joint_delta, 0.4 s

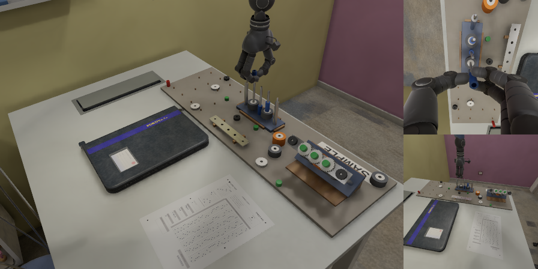R joints 92 69 -110 80 -74 5 -39, 705 -723 156, -3 2 -100, -76 65 4, 2, tips 0 -14 158, 15 10 160, -15 11 160. Torso joints 794. Base. Camera -230 -836 705, 72 25 -65, 27 -96 -7

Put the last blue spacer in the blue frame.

R492498500497507499499498t500502499i500499499m500497499
